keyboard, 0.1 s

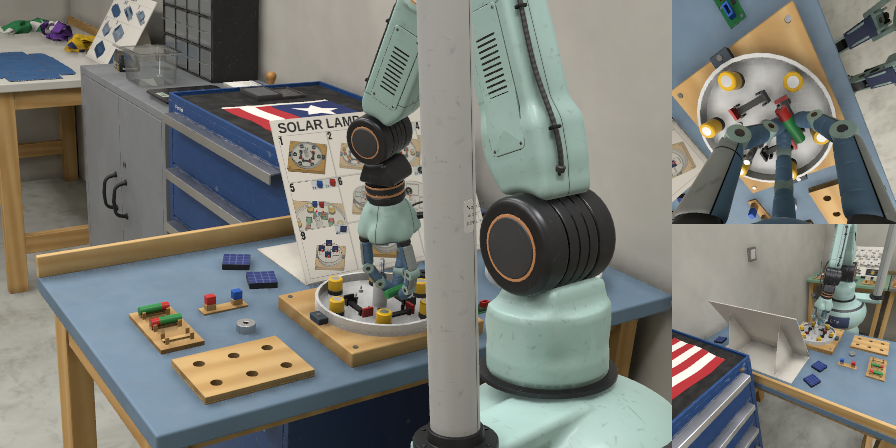R 118 575 1325, 16 98 9, -46 15 -88, 7, tips 0 -7 146, 19 10 147, -6 3 146. Base. Camera 655, 1 34 94, 100 -4 0

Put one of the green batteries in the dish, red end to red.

> f1 w1 x7 thumb 0 -2 1 index 2 2 1 middle -2 2 2
